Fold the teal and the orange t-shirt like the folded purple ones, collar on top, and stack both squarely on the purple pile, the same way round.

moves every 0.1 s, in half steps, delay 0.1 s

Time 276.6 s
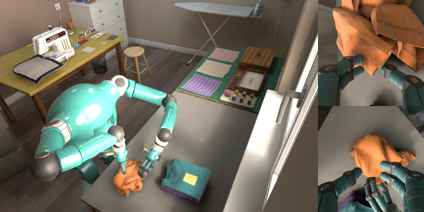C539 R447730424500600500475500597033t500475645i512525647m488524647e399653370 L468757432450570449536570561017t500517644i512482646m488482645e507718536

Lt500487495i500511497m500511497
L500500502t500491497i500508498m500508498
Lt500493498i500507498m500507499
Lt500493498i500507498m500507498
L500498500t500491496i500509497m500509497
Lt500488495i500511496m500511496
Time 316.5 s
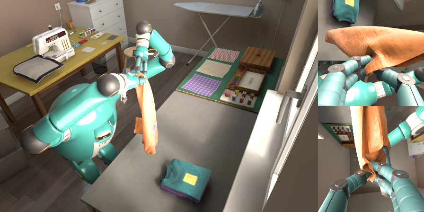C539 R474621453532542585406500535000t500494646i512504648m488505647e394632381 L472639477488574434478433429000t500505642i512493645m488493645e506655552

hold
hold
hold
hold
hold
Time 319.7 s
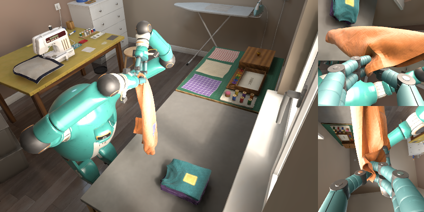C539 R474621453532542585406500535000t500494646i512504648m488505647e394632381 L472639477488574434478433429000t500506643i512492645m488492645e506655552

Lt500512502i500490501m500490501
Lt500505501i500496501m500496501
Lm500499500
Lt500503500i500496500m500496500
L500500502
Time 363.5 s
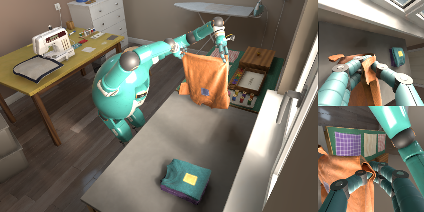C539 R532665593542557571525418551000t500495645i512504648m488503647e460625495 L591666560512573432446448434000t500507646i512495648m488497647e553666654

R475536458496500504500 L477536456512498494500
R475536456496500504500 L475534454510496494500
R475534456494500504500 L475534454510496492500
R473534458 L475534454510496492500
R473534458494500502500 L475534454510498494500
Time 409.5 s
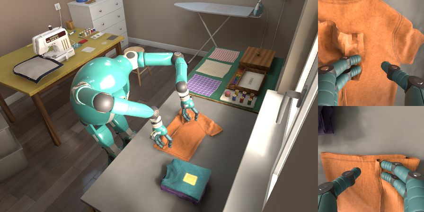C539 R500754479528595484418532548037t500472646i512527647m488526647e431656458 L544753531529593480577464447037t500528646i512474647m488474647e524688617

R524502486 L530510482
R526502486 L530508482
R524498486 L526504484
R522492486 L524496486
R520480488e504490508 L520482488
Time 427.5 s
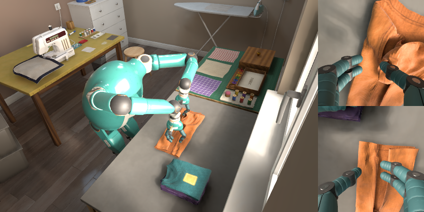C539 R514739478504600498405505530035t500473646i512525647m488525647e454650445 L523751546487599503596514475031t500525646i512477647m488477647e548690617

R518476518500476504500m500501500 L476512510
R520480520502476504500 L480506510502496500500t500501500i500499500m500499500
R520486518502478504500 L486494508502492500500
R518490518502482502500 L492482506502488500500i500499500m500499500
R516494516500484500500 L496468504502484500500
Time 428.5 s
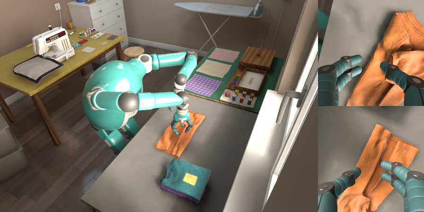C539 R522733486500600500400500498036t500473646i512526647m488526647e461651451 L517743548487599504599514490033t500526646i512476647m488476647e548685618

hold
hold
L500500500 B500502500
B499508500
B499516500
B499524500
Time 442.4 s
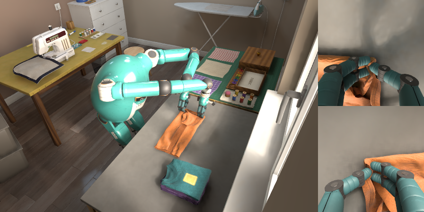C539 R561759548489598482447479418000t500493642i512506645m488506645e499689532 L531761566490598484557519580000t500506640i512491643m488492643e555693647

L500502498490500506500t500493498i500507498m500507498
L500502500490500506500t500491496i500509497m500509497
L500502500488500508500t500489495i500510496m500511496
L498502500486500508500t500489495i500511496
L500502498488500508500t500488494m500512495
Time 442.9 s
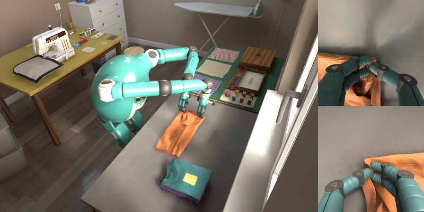C539 R561759548489598482447479418000t500493642i512506645m488506645e499689532 L531761565485595474555530578000t500506641i512492644m488492644e553694654

L500502498490500506500i500511495
Lt500487494i500512495
hold
Lm500513495
hold
Lt500487493
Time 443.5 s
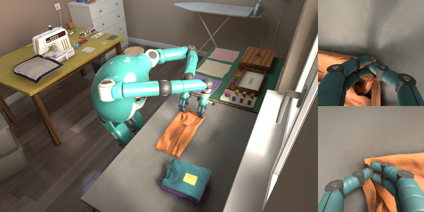C539 R561759548489598482447479418000t500493642i512506645m488506645e499689532 L531761565482593468554537576000t500505642i512492645m488493645e552694657

Li500513494m500514494
Lt500486493
hold
R500504500 L500500500
R500498502504500498500 L502496502504502498500
R502490504510500494500 L502488504510504494500
R506482506514500492500 L504482508518506488500i500514494
R508478512518500490500t500515493 L508480512524508484500
R510480520518500490500 L512482518526508482500
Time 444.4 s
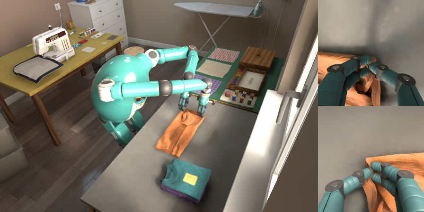C539 R562757549494599489447487416000t500493642i512507645m488506644e500684523 L531758567487597478559526577000t500505642i512492645m488493645e554692652

R514486524516500490500i500486494 L514486520526508482500t500485492m500515493
R514488524516500490500t500515492m500488494 L512490522526508484500
R512488520516500490500i500485493m500487494 L510488520526506484500e511484456
R508482510516500492500 L506482510524506484500
R502474502514500492500 L502474500522504486500
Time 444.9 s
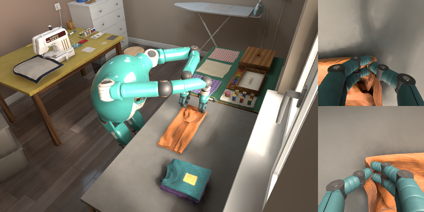C539 R565753555502600503446504416000t500494643i512507645m488506645e499681518 L535755572500600500565500576000t500505643i512493645m488493645e556689644

R494460488514500492500e491460444 L492460490518502490500
R488446480514500492500 L486446480514502492500
R482446472512500494500 L482444472510500494500
R480452468510500496500 L480452468510500496500
R479460462508500496500 L478460464510500496500e497454430
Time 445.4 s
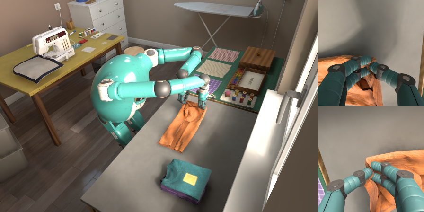C539 R564742552509598515447518417000t500494643i512507645m488506645e496672504 L533743569509598515566483573000t500506643i512493645m488493645e559683629

R477464458508500496500 L475464458508500496500e491434428
R473466454508500496500 L473468454508500496500e479406426
R473470454510500496500 L471472452508500496500
R473476454508500496500 L473474452508500494500
R473484452508500496500 L473482454508500496500e453410427
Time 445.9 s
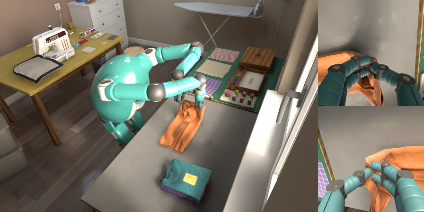C539 R556731539514596524448528419000t500494643i512507645m488506645e486664483 L525733557514596524566473571000t500506643i512493645m488493645e554664605

R473482452508500496500 L473482452506500496500e449416431
R471484450508500496500 L471482450506500496500e455450435
R471488450506500496500 L469486450506500498500e461478435
R473488450506500498500 L471488450506500496500
R477492458506500498500 L475494460
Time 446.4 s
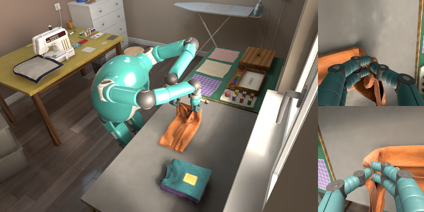C539 R549727527518594529449534421000t500494643i512507645m488506645e477663471 L519729545517594530564467569000t500506643i512493645m488493645e543651590

R482496470 L482496470502500498500
R490500486 L490498484
hold
L500502500500500500500
hold
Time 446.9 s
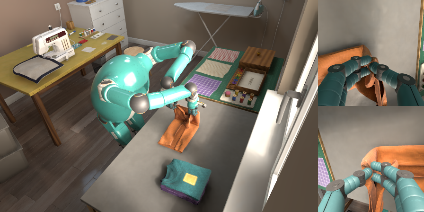C539 R545726521519593532450537422000t500494643i512507645m488506645e471664464 L515728538519593532564464568000t500506643i512493645m488493645e539651582

hold
hold
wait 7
R498500498502500498500 L500500498
R492500486 L492500488502500500500
R484502472502500498500 L484502474504502498500
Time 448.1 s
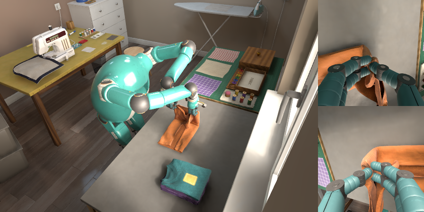C539 R545726521519593532450537422000t500494643i512507645m488506645e470664464 L515728538519593532564464568000t500506643i512493645m488493645e539651582

R477506458504500498500 L475506458506504498500e457492451
R469510448506500498500 L469510448506504498500e445492441
R467514444508500496500 L467512444506504498500
R469516444506500496500 L467516444506504498500e443514439
R469522446506500498500 L469522448508504498500e435512441
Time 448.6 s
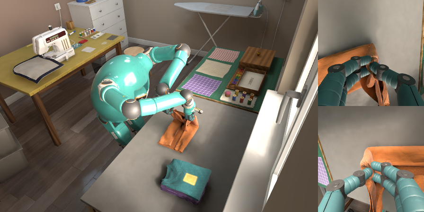C539 R538729508522590537451543424000t500494643i512507645m488506645e457668454 L507730525521591537565459564000t500506643i512493645m488493645e525653566

R469522448506500496500 L471522448506502496500
R469528450506500496500 L471526450504502496500
R471532452506500498500e458516479 L471532452504502498500
R473536454504498498500e462512483 L473538454504500498500
R475540454504500498500 L475542454504500496500
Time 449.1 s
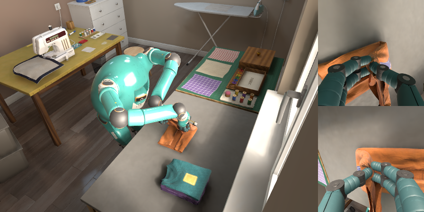C539 R530736494524588542452548426000t500494643i512507645m488506645e445672447 L499737512524588542565454560000t500506643i512493645m488493645e509663552

R475546458504500498500 L477544456502500496500
R477544460 L477544462500498498500
R482538470 L482538470
R488528480 L488530480
R494516490 L494516490
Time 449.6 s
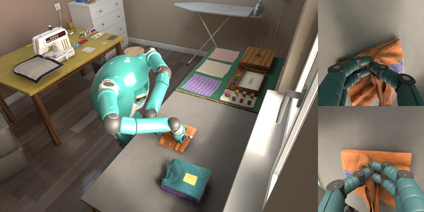C539 R524747484525586544454550427000t500494643i512507645m488506645e439678444 L494748502525587543564451560000t500506643i512493645m488493645e497676545

hold
R500500500
hold
L500500500500498500500
hold
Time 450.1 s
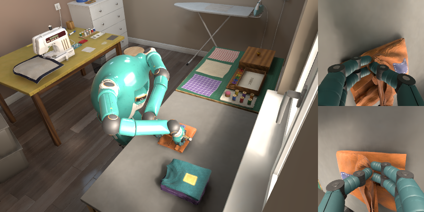C539 R524748484525587543453550427000t500494643i512507645m488506645e438678444 L493749501525587543564452560000t500506643i512493645m488493645e496677545

L500500500
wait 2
R498504496 L498504496
R496506492 L496508492500500498500
R496512488502500498500 L496512488502498498500
R494516486 L496516486502498498500
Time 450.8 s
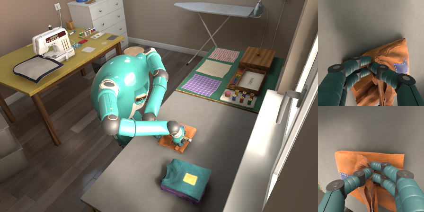C539 R523749482525586543454550427000t500494643i512507645m488506645e438678444 L493750500526586543563451561000t500506643i512493645m488493645e495678545

R494518486502500498500 L494520486502498496500
R496518488504500498500 L494518488502498496500
R496516492 L492516494e476546500
R498512496 L498512496500500498500e496544504
R500506498 L504508500498498498500e506528500
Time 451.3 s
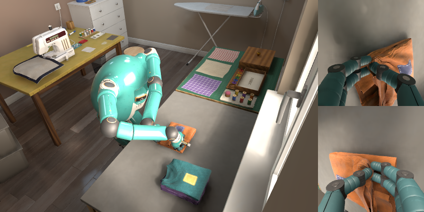C539 R522754479527585546454553428000t500494643i512507645m488506645e436681444 L491755497526585545561449561000t500506643i512493645m488493645e486692543

R500504500 Le504510500
L502498498500500498500
hold
L498500500
hold
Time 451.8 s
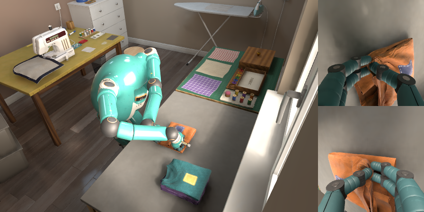C539 R522754479527585546454553428000t500494643i512507645m488506645e436681444 L491756497527585546560448561000t500506643i512493645m488493645e485693544

hold
hold
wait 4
R500500498496500502500 L500500498496500504500
R500498498492500504500t500510495i500490495m500492496 L500498496492500506500t500490495i500509496m500510496
R500498500490500506500t500499500i500499499m500501500 L502498496490500506500t500501500i500500499m500501499
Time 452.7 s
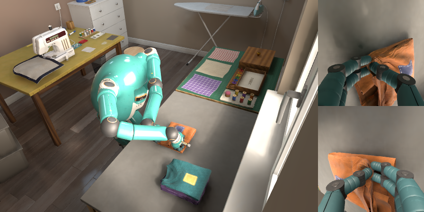C539 R522754479526586544454551427000t500494643i512507645m488506645e437680444 L491755497526586544561450562000t500506643i512493645m488493645e490692544

R500498500490500506500t500491503i500507501m500508502 L500498498490500506500t500509502i500493501m500493501
R500498498490500506500t500488503i500509501m500510502 L498498500490500506500t500512503i500491502m500491501
R500498498490500506500t500489503 L498498500490500506500t500511503m500491501
R498500500490500508500t500492501i500507501m500507501 L500500500490498508500t500508502i500493501m500493501
R500498500488500506500t500496500i500504500m500504500 L500500500490498508500t500504500
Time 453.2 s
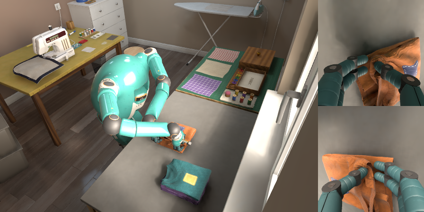C539 R522754479521591536451541423016t500483646i512515647m488515647e440677445 L491755496521591535563460566015t500517646i512485647m488485646e501689546

R500498500488500506500t500496500i500505500m500505500 L500498500490500506500t500504500i500495500m500495500
R500498500490500506500 L500498500490500506500m500497500
R500498500490500506500t500495500i500505500m500505500 L500498498490500506500t500505500i500495500m500495500
R500498500490500506500t500497500 L500498498490500506500t500503500i500497500
R500498500490500506500t500495500i500505500m500506500 L500498500488500506500t500505500i500495500m500494500
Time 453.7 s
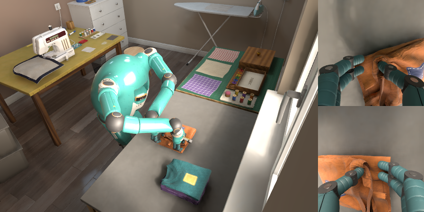C539 R522753478516595526449530419028t500477646i512522647m488522647e444675446 L491755496516595527565470570028t500523646i512478647m488478647e509687549

R498500500490500506500i500504500 L500498500490500506500t500504500
L500500500494500504500
R500500500498500502500
hold
hold
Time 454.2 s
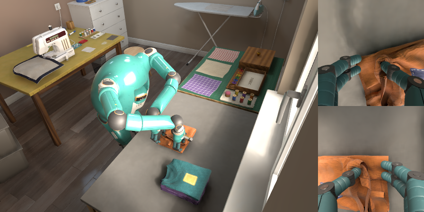C539 R521753478512597521448524418037t500473646i512526647m488527647e446674447 L491755496512597521566476572036t500527646i512474647m488473647e514687551

hold
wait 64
R500494498496500502500 L500494500496500502500
R498488498490500504500 L498486498492500506500
R496482496486500508500 L498482494486500510500
R492482492484500510500 L494482490482500510500
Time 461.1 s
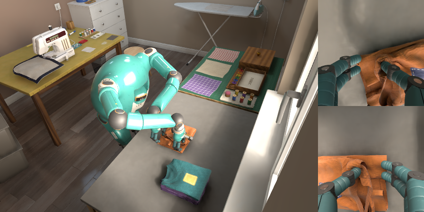C539 R521751478509598515447517417037t500473646i512526647m488527647e447672448 L490752495509599515567483573036t500527646i512474647m488473647e517686553

R488484486482500512500 L492484486482500510500
R486488484482500512500 L490488482484500510500
R486496482486500508500 L490496480486500510500
R486502480488500506500 L490502478488500508500
R486508478490500506500 L488508478490500506500
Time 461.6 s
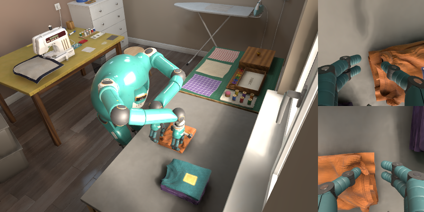C539 R517749473501600502446502416037t500473646i512526647m488527647e449669450 L488750490501600502567498574037t500527646i512474647m488473647e521686556

R488510482492500506500 L486510480492500504500
R488514482494500504500 L488514482494500504500
R488516482496500502500 L490516482496500502500
R488516480 L488516480
R488512478 L486512478
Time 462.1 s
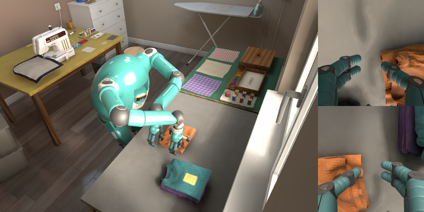C539 R514752467498600496447495416037t500473646i512526647m488527647e448670449 L484754484498600496567505574037t500527646i512474647m488473647e518689554

R490506482 L490506482
R492498488502500498500 L492498488502500498500
R496488492504500498500 L494486492504500498500
R496478494506500498500e486486496 L496478494504500498500
R498474496506500498500 L498476498504500498500
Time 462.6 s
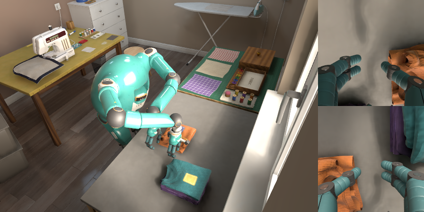C539 R512751464499600498446498416037t500473646i512526647m488527647e444669448 L482752481499600498567502574037t500527646i512474647m488473647e512688551

R500478500504500498500 L500478500504500498500
R500486500 L500486500
hold
R500500500
hold
R502500502t500499500i500501500 L502500500t500501500i500499500
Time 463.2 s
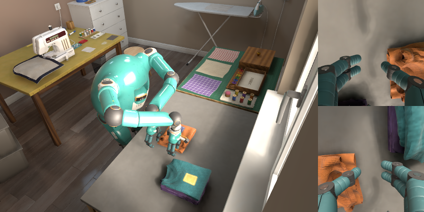C539 R512748464500600500447500416037t500473646i512526647m488527647e443668447 L482749481500600500567500574037t500527646i512474647m488473647e511686550

R506500510502500498500 L508500508502500498500
R510500520504500496500t500498500i500502500m500502500 L514500516504500496500t500502500i500497500m500498500
R514500530506498496500i500502500 L522500522506500496500
R518500534508498496500t500497500i500503500m500503500 L526502526508498496500t500503500i500497500m500497500
R520502534510498494500 L526502528510498494500
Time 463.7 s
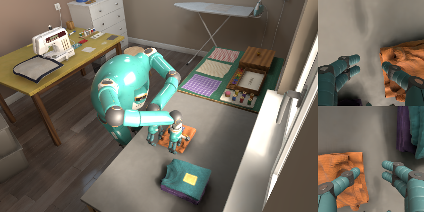C539 R515748470503600504447505415041t500470646i512529647m488529647e445668448 L487749485502600504567495574041t500530646i512471647m488471647e515685552

R518502530510500494500t500497500i500503500m500503500 L522502526510498494500t500503500i500497500m500497500
R512502526510500494500 L516502522510500494500
R510504520508498494500t500498500i500502500 L514504518510500494500t500502500m500498500
R510514516508498496500 L512514514508498496500
R508526512506500496500 L508526510506498496500
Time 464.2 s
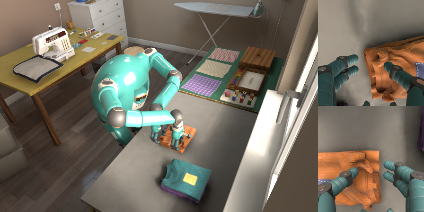C539 R518749477507599513449515415047t500467646i512532647m488531647e446671448 L491751491507599513565486574047t500533646i512468647m488468647e516685552

R504536508506500496500 L506536508506500496500
R502536506e506510500 L502536504
R500530502504500498500 L500530502502500498500
R500520500 L500522500502500498500
R500510498
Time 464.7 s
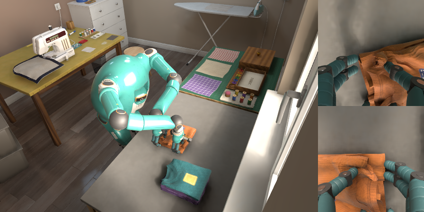C539 R519757478509598516449519416048t500467646i512532647m488531647e447674448 L492758493510598516565482574047t500533646i512468647m488468647e515690552

L500504500
hold
hold
hold
R500502500 L500504500
R500504500 L500506500
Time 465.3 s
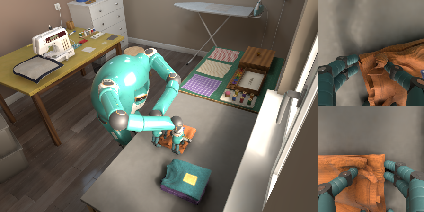C539 R519758478510598516449519416048t500467646i512532647m488531647e447674448 L492759493510598516565481574047t500533646i512468647m488468647e514690551

hold
Rm500501500 Lm500499500
hold
Ri500501500
Rm500502500 Li500499499m500498500
R500504500
R500506500
Rm500502500
hold
Ri500501500m500502500 Lm500498501
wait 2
L500504500t500501500m500497501
L500506500t500501499
Rm500503500
Ri500502501
hold
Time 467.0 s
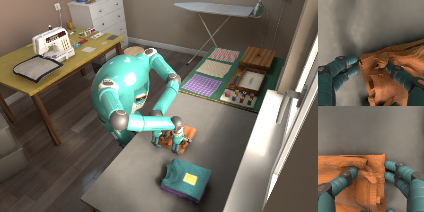C539 R519758478510598516449519416049t500467646i512532646m488533646e447675448 L492760492510598516565482574049t500534645i512468646m488469646e514691552

Rm500502501 Lm500496501
Rt500502500i500499501m500498501 Lt500497501i500502501m500500501
R500504500t500506499i500497500m500497500 Lt500496500i500503500m500503500
R500502500502500500500t500513497i500491499m500491499 L500502502t500490498i500508499m500508499
R500502502504500498500t500520494i500485497m500485497 L500502502504500500500t500483495i500514497m500515497
Rt500521493i500482496m500483496 L502502502504500498500t500482495i500515497m500515497
R500502500502500498500t500516495i500485497m500486497 L500502500504500498500t500482494i500515496m500516496
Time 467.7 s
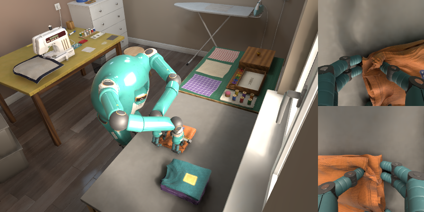C539 R519759478510598517449520416016t500486641i512519644m488520644e447675447 L492760493510598517565480573020t500518641i512480644m488481644e514691551

R500502500502500498500t500507499i500492499m500492499 Lt500488497i500511498
R500502500504500498500t500501502i500497501m500497501 L498500500502500498500t500495500i500506499m500506499
Rt500499502i500500501m500500501 L500500500504500498500t500500502i500502501m500502501
R500502500504500498500t500497502i500501501m500501501 L500502500504500498500t500502503i500500502m500500502
R500502500504500498500t500492504i500504502m500505502 L500502502504500498500
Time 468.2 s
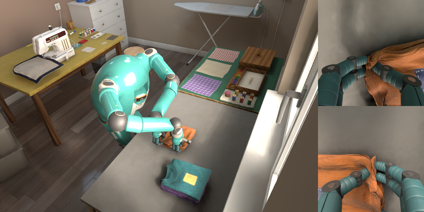C539 R519759478512597520450524417008t500490642i512514645m488515644e445676447 L492760493512597520565477573006t500511641i512487644m488489644e511691550

R500502500504500498500t500490504i500505502m500504502 L498502502504500498500m500501501
R500502500504500498500t500495503i500501501m500500502 L498502500504500498500t500499501i500503500m500502500
R500502500504500498500t500503499i500497499m500497499 L500502500504500498500t500496499i500504499m500504499
R500502500504500498500t500512495i500491497m500492497 L500502502504500498500t500494498i500506498m500506498
R502504500504500496500t500520491i500485494m500486494 L500504502504500498500t500489495i500510496m500510496
